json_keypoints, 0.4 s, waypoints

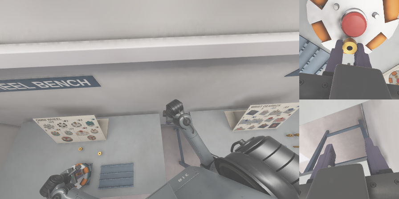R 301 -229 1116, 0 0 -100, 83 -56 0, 56. L 299 483 963, 1 -1 -100, 100 8 1, 24. Base. Camera 212 -30 1807, 36 -21 -91, -50 -87 0
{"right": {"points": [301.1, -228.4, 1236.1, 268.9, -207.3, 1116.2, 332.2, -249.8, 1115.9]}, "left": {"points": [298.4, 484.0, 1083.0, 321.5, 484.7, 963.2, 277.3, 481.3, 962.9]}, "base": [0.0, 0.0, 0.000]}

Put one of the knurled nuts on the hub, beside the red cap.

{"right": {"points": [301.4, -229.6, 1235.9, 269.2, -208.6, 1116.0, 332.5, -251.1, 1115.8]}, "left": {"points": [298.1, 482.6, 1082.1, 328.8, 483.6, 962.3, 269.5, 479.2, 961.8]}, "base": [0.0, -0.1, 0.000]}
